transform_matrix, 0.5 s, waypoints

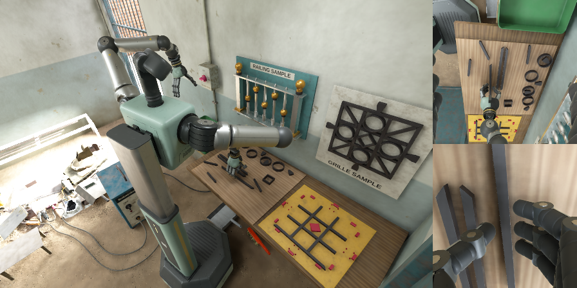R 353 -168 51, 0 0 -100, -98 18 0, 18, tips 0 -19 145, 23 17 147, 0 17 146, -23 17 146. L 444 246 488, 5 -18 -98, 98 -17 8, 126, tips 0 76 145, 23 -74 147, 0 -74 147, -23 -74 147. Base. Camera -403 -732 1058, 57 53 -63, 61 -78 -10
right matrix: -0.176 -0.984 -0.002 0.353 -0.984 0.176 0.002 -0.168 -0.001 0.003 -1.000 0.051; gripper: 0.018; thumb: 0.000 -0.019 0.145; index: 0.023 0.017 0.147; middle: 0.000 0.017 0.146; ring: -0.023 0.017 0.146
left matrix: 0.182 0.982 0.051 0.444 0.969 -0.171 -0.176 0.246 -0.164 0.081 -0.983 0.488; gripper: 0.126; thumb: 0.000 0.076 0.145; index: 0.023 -0.074 0.147; middle: 0.000 -0.074 0.147; ring: -0.023 -0.074 0.147
base: 0.000 0.000 0.000

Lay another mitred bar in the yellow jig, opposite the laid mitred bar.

right matrix: -0.176 -0.984 -0.002 0.352 -0.984 0.176 0.002 -0.169 -0.001 0.003 -1.000 0.027; middle: 0.000 0.016 0.146; ring: -0.023 0.016 0.146
left matrix: 0.182 0.982 0.051 0.444 0.970 -0.171 -0.175 0.246 -0.163 0.081 -0.983 0.488
